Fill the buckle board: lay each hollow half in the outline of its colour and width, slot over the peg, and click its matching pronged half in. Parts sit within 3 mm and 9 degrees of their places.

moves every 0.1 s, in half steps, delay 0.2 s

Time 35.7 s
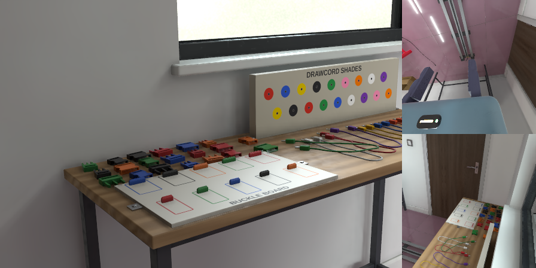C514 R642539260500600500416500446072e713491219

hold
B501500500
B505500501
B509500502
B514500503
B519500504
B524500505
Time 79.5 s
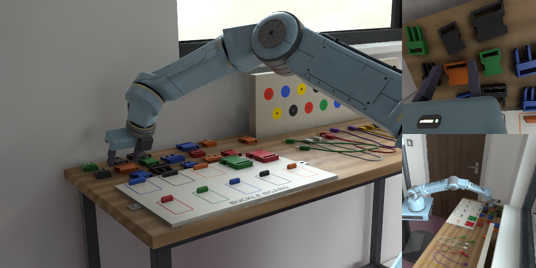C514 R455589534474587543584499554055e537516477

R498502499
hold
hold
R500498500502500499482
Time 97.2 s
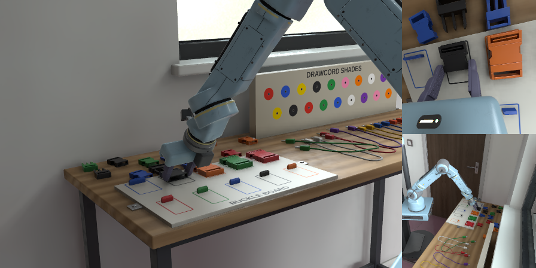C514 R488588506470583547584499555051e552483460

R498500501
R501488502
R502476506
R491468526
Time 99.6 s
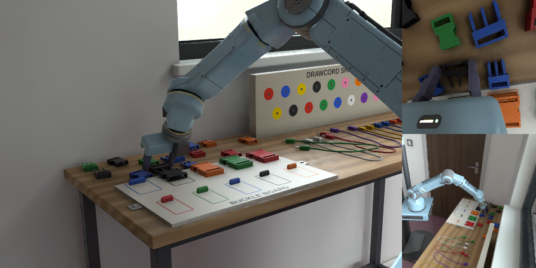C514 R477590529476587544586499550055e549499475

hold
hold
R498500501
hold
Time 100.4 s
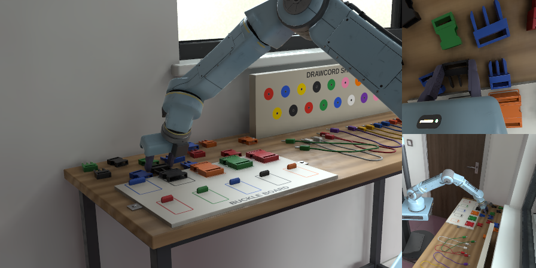C514 R477590529476587544586499550046e549499475

R500480500
R501462498500504500500
R508460491500520500500
R515470485500540500500
R523480471500564500500e466476454
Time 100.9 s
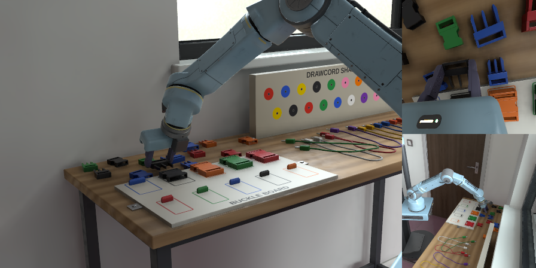C514 R477585529477587544588499548046e550496472

R530486460500584500500e456482448
R530492452499590498500e452494449
R529492448499594498500e452504456
R526494445500594500500e455512465
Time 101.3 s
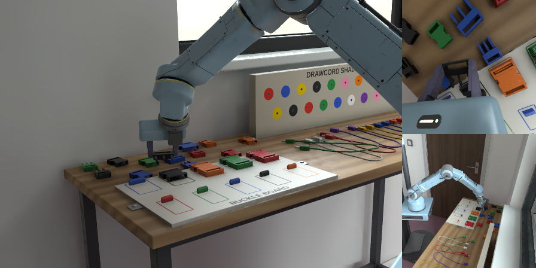C514 R482581522501586550600500499046e541492462

R522498446500592500500
R517500445499592498500
R515500444498594499500
R511502445498594499500
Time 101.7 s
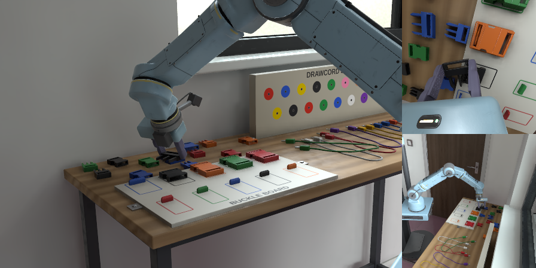C514 R487579510532586539576501435046e532495456

R506504448498592499500
R502506449498592499500
R499506452500592500500
R495508456500592500500
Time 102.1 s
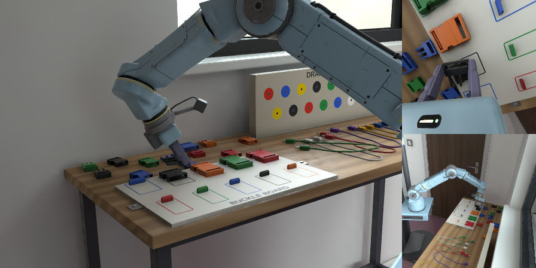C514 R489580499549586509517501401046e527501456

R495510462498592499500
R494514471498592501500
R491514478498588501500e522500527
R492512486498568501500
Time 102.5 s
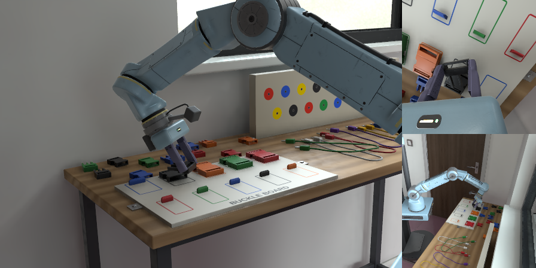C514 R488581489544587476450501414046e527504459

R494510493498546501500
R495506497500524500500
hold
hold
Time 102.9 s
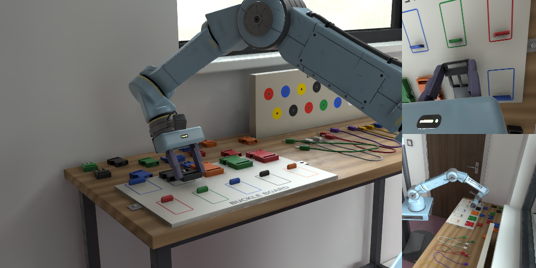C514 R487584487528587459417501444046e530504462

R499506502
R497514505498500499500
R497518505
R497518505
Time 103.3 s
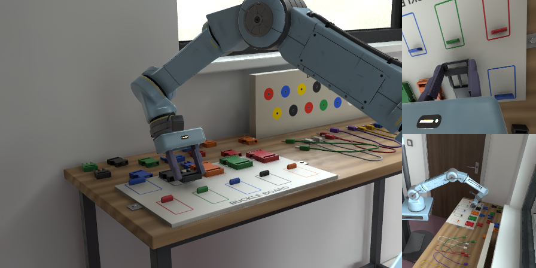C514 R486585487528587458416501445046e530505463

R496510507
R491506513
R489502520
R486502523
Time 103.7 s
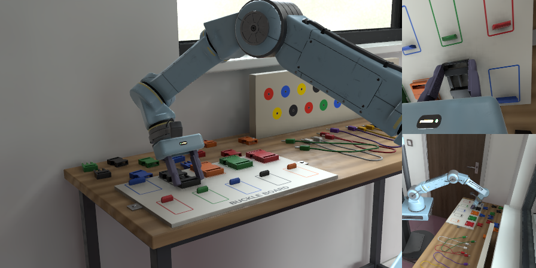C514 R485588489528586458416501446046e528509464

R486502523
R487500518
R490500515
R493502510
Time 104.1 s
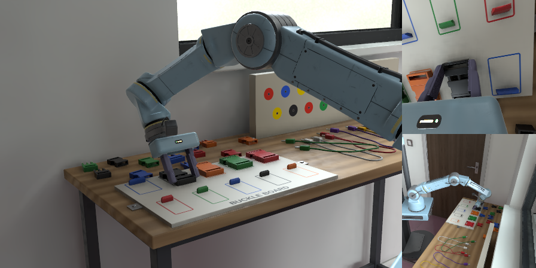C514 R482588493529586458416501446046e527515466

R496502507
hold
hold
R500502500
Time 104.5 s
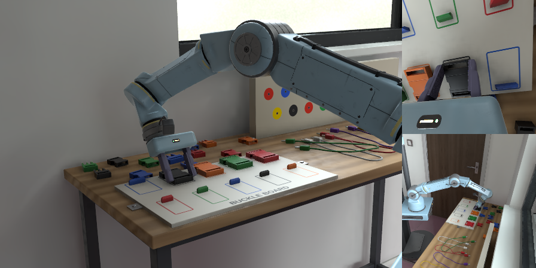C514 R482588494529586457416501446046e526516467

R505500494
hold
R503500495
hold
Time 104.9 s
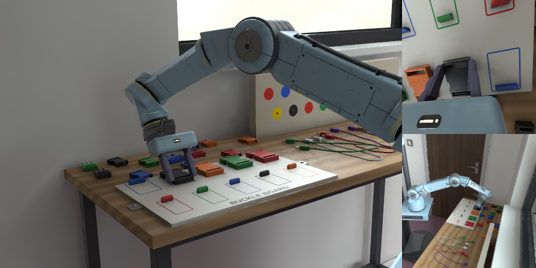C514 R482588494528586458416501445046e527515466

hold
R499500498
R498500501498502499510
R498500501499500498508
R499500502500500500500
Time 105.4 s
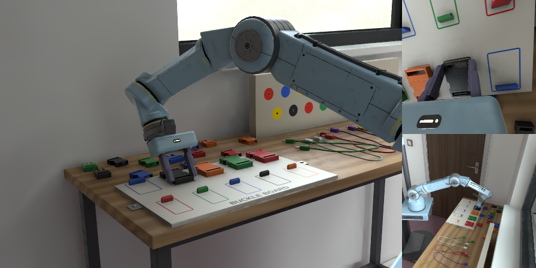C514 R482588494528586458416501446046e526515467

hold
hold
hold
hold
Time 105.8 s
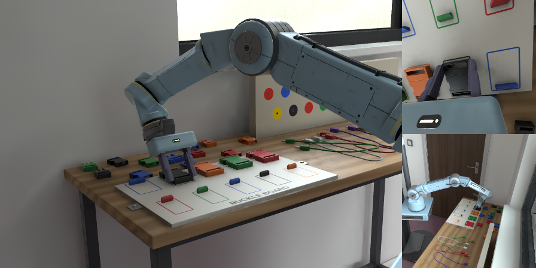C514 R482588494528586458416501445053e526516467

hold
hold
R499490498
R498480501502502499500
R496474516509514495500
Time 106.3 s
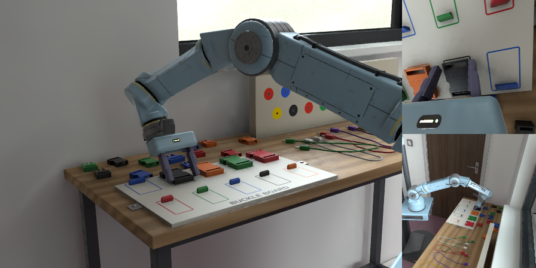C514 R482587494528586457416501446055e527515467

R498474536516530491500
R499482554528548488500
R500490565536562488500
R499496569538570489500
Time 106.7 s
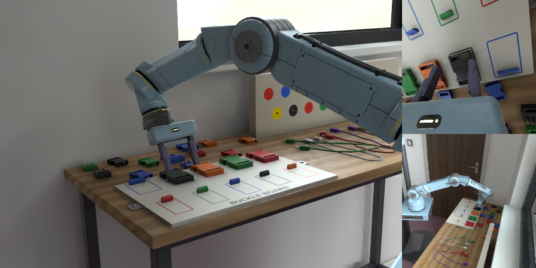C514 R481582501525590463407512465055e527515466

R500496573538572493500
R503498574537572498500
R503496574536574502500
R505496574535576506500
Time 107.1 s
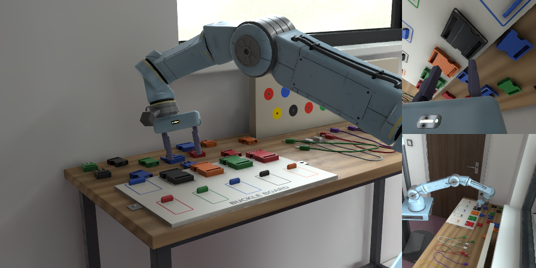C514 R481581517514597480404519522055e527515467

R509496574534578509500
R511494574531578514500
R513494573528576519500
R515494573526576524500
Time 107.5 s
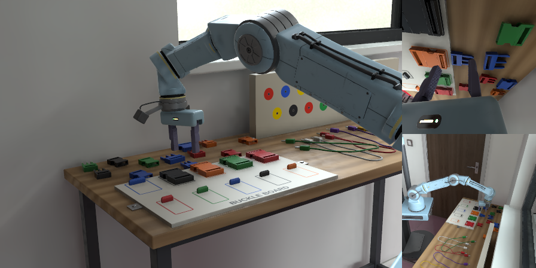C514 R483580533502600500432501573055e529512468

R516494570524576526500
R518496568522576531500
R519498565519574536500
R522502562516572539500
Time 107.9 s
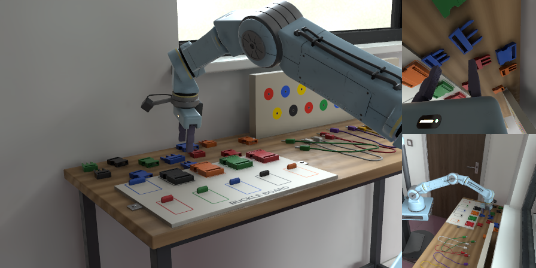C514 R486578546490598520477479595055e531510468

R522504560512570540500
R522506560506570544500
R521510557505568546500
R519518551502564549500
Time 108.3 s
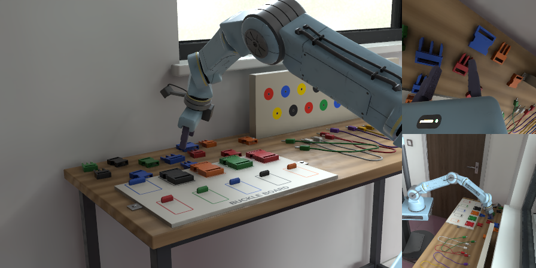C514 R491579562476588541544472586055e533509469

R517522543499560548500
R515520531498546538500
R506514515500530527500
R502510506498514515500
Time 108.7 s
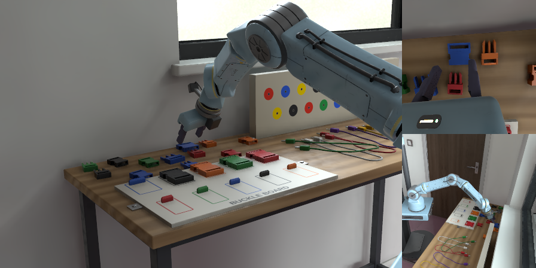C514 R495582571469578554581493558055e534511472

R501504502499504504500
hold
hold
R499510498
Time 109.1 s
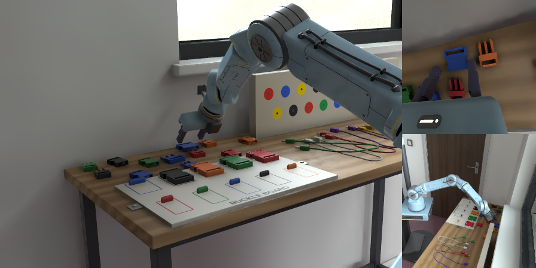C514 R495583572467577555585499552055e535511473

R497522497
R498526499
R500524500
R500516500
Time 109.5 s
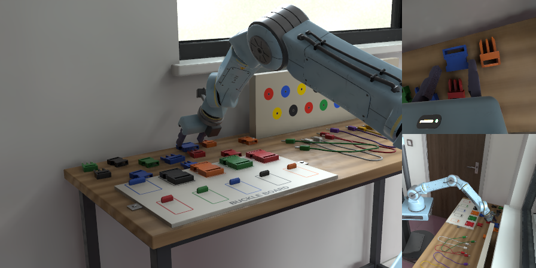C514 R494587572467577555585499552055e535513473

R497508497
hold
hold
R498500501500500500482
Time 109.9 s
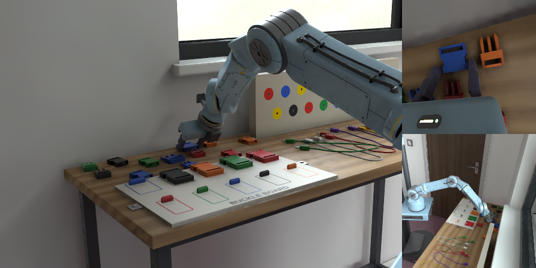C514 R494589572467577555585499552055e535514474

hold
hold
hold
hold
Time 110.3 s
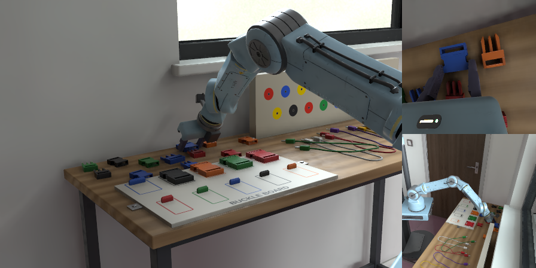C514 R494589572467577555585499552047e535514474

hold
hold
hold
R500480500
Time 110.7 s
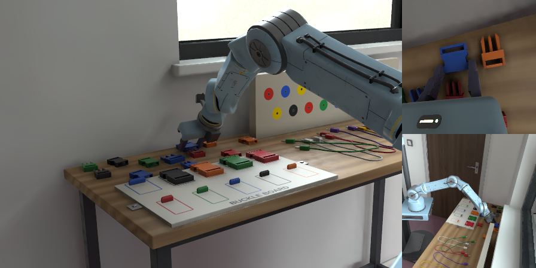C514 R494589572467577555585499552046e535514474

R498462494
R491452467
R482460437
R473468412500498500500
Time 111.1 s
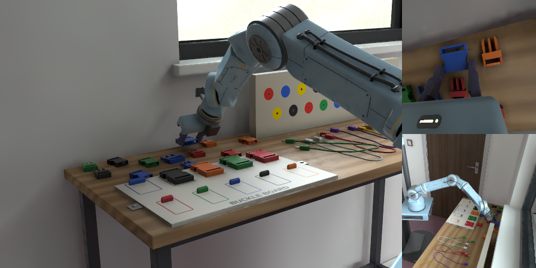C514 R493583569467577555585499552046e534509470

R472482402
R471492398
R468496395
R469498399
